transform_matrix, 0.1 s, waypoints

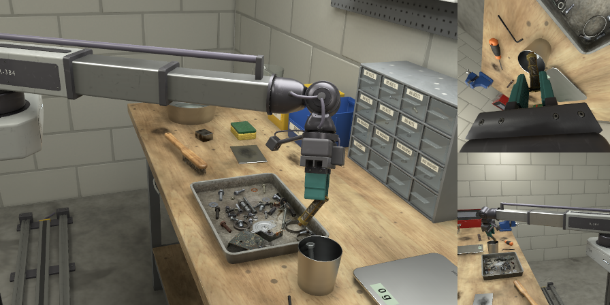R 664 -526 171, -19 -40 -90, 61 67 -42, 22. Base. Camera 232 -1241 621, 30 86 -41, 95 -32 2
matrix: -0.767 0.614 -0.188 0.664 0.631 0.667 -0.395 -0.526 -0.118 -0.422 -0.899 0.171; gripper: 0.022
base: 0.000 0.000 0.000

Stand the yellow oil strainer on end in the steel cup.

matrix: -0.469 0.882 -0.037 0.656 0.810 0.413 -0.417 -0.560 -0.352 -0.225 -0.908 0.170; gripper: 0.020
